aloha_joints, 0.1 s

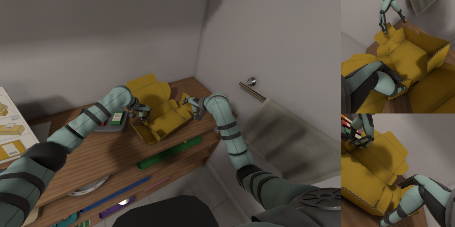R joints 23 20 1 110 55 -91 24, 534 -226 950, 22 8 -97, 92 31 24, 81, tips 12 -10 103, 18 88 105, 4 90 106. L joints 63 23 -47 71 89 -84 13, 542 9 917, -13 11 -99, -49 86 16, 0, tips 13 -32 104, 18 -41 105, 4 -42 104. Torso joints 291. Base. Head -13 43. Camera 114 -20 1419, 65 -17 -74, -23 -97 2
[1.094, 0.393, -0.815, 1.246, 1.555, -1.471, 0.231, 0.00, 0.013, -0.032, 0.104, 0.018, -0.041, 0.105, 0.004, -0.042, 0.104, 0.407, 0.350, 0.014, 1.921, 0.952, -1.582, 0.415, 1.00, 0.012, -0.010, 0.103, 0.018, 0.088, 0.105, 0.004, 0.090, 0.106, 0.291, 0.000, 0.000, 0.000, -0.229, 0.752]

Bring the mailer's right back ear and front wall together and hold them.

[1.074, 0.405, -0.856, 1.344, 1.447, -1.454, 0.282, 0.00, 0.018, -0.066, 0.083, 0.015, -0.017, 0.091, 0.004, -0.032, 0.098, 0.407, 0.350, 0.014, 1.921, 0.952, -1.582, 0.415, 1.00, 0.012, -0.010, 0.104, 0.018, 0.089, 0.105, 0.004, 0.090, 0.106, 0.291, 0.000, 0.000, 0.000, -0.229, 0.752]
